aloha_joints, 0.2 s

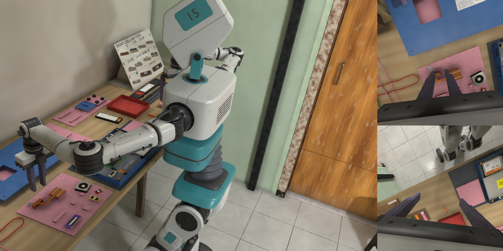R joints 96 88 -86 133 -83 97 -102, 304 -355 175, 0 0 -100, 55 83 0, 128. L joints 82 68 -88 86 -92 83 8, 475 444 78, 0 -1 -100, -18 -98 1, 32. Torso joints 366. Base. Camera -409 1313 1094, 29 -81 -51, -91 -40 12
[1.425, 1.183, -1.538, 1.496, -1.607, 1.456, 0.135, 0.25, 1.677, 1.544, -1.499, 2.315, -1.447, 1.695, -1.779, 1.00, 0.366, 0.000, 0.000, 0.000]

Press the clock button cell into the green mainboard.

[1.400, 1.176, -1.535, 1.389, -1.611, 1.429, 0.165, 0.25, 1.677, 1.544, -1.499, 2.315, -1.447, 1.695, -1.778, 1.00, 0.366, 0.000, 0.000, 0.000]
